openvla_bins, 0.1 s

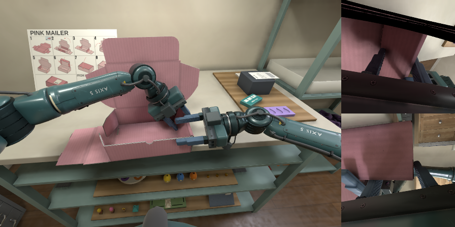R 27 50 422, -98 15 14, 1 74 -67, 65. L 41 30 494, 56 62 55, 82 -52 -24, 53. Base. Camera 1238, 0 -78 -62

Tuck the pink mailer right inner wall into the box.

128 126 126 128 128 128 151 130 127 128 128 128 129 94 128 128 128
